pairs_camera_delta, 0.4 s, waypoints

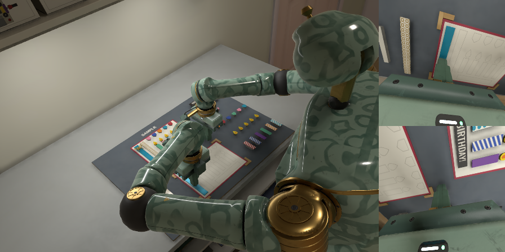R 68 39 1250, 9 73 67, -69 -44 57, 0. L 16 176 1091, 9 73 68, 72 -52 47, 0. Base. Camera 893, -8 -73 -67

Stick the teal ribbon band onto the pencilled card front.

R: position x=+0 y=+4 z=+4 rotation rx=+0.1 ry=+0.2 rz=-0.2 | L: position x=+1 y=+8 z=+7 rotation rx=-0.1 ry=+0.1 rz=-0.1 | base forward=+0 left=+0 turn_left=+0.0
